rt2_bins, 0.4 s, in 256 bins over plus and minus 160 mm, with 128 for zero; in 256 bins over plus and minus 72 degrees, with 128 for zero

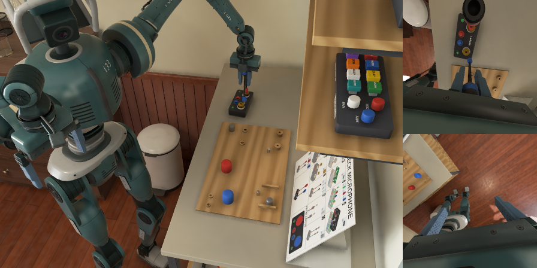R 321 -265 533, 0 0 -100, 0 -100 0, 110. L 255 595 181, 0 0 -100, 96 28 0, 24. Base. Camera 931 -518 1152, -46 55 -69, 80 59 -6

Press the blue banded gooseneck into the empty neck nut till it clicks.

0 128 128 128 128 128 128 0 116 134 119 129 127 129 228 128 128 128
